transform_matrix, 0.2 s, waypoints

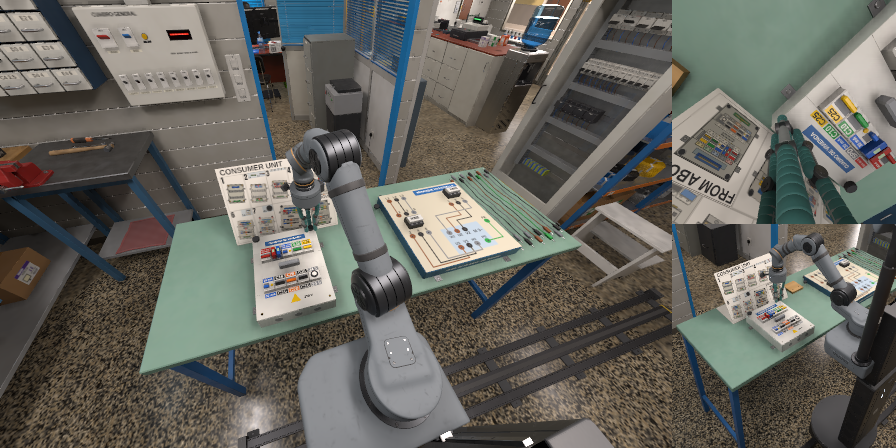R 616 58 76, 0 -1 -100, -100 6 0, 24. Base. Camera 16 145 737, 65 -21 -73, -30 -95 0
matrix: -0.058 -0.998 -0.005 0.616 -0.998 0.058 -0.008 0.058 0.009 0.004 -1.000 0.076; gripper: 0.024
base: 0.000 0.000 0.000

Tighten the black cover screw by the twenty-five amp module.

matrix: -0.101 -0.995 -0.005 0.616 -0.995 0.101 -0.008 0.059 0.008 0.005 -1.000 0.076; gripper: 0.011
